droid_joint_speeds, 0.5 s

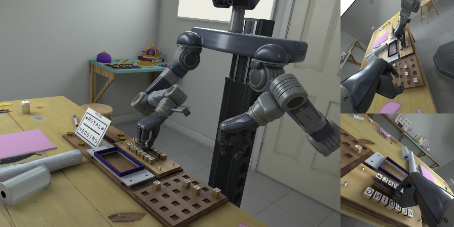R joints 26 39 -86 114 -3 -96 68, 435 -26 54, 15 1 -99, 99 -4 15, 0, tips 15 38 125, 16 55 126, 6 45 64, -10 42 58, -22 41 52. L joints 74 68 -58 91 100 -102 -55, 416 331 184, 0 0 -100, -31 95 0, 13, tips 15 -27 124, 15 -67 126, 7 -44 74, -10 -40 66, -21 -39 59. Torso joints 487. Base. Camera 1062 742 530, -66 -69 -32, -74 66 10

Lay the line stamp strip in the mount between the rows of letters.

[-0.14, 0.12, 0.24, -0.03, 0.18, -0.09, -0.09, 0.99, 0.000, -0.007, 0.000, 0.000, 0.007, 0.001, 0.000, 0.000, 0.003, 0.001, -0.002, 0.005, 0.000, 0.000, 0.000, 0.00, 0.00, 0.00, 0.00, 0.00, 0.00, 0.00, 0.86, 0.000, 0.000, 0.000, 0.000, 0.000, 0.000, 0.000, 0.000, 0.000, 0.000, 0.000, 0.000, 0.000, 0.000, 0.000, 0.000, 0.000, 0.000, 0.000]
